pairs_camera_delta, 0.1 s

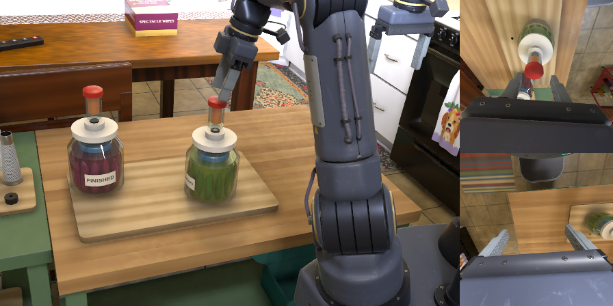R 344 -186 1086, -9 86 51, -92 13 -37, 110. L -18 -137 1098, -36 83 43, 22 52 -83, 55. Base. Camera 736, 9 -85 -51

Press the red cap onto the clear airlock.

R: position x=+0 y=+0 z=+0 rotation rx=+0.1 ry=+0.0 rz=+0.0 | L: position x=+18 y=-7 z=-39 grip=+40 | base forward=+0 left=+0 turn_left=+0.0
